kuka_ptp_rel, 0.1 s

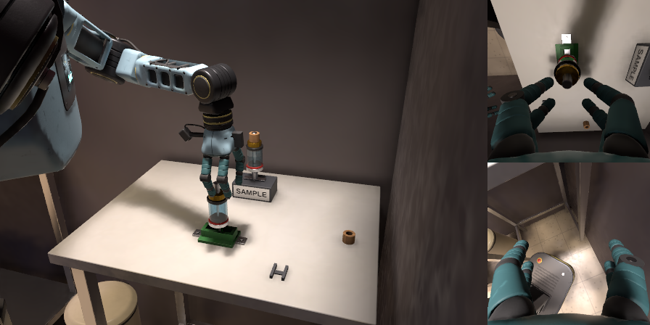R joints -41 14 -2 103 47 -33 45, 280 -192 818, 49 38 -78, 46 -88 -14, 112, tips 19 -66 131, 19 66 131, -19 66 131, -19 -66 131. L joints 40 51 -66 119 55 -87 -72, 380 171 1001, 5 -3 -100, 69 73 1, 42, tips 18 29 132, 19 -29 131, -19 -29 131, -19 29 131. Torso joints 890. Base. Camera 139 -546 1401, 34 84 -42, 93 -38 -2

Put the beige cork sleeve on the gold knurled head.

L: PTP_REL {A1 -0.48, A2 -2.94, A3 1.75, A4 -2.50, A5 -1.95, A6 0.60, A7 9.10}
L: GRIP(41.2)
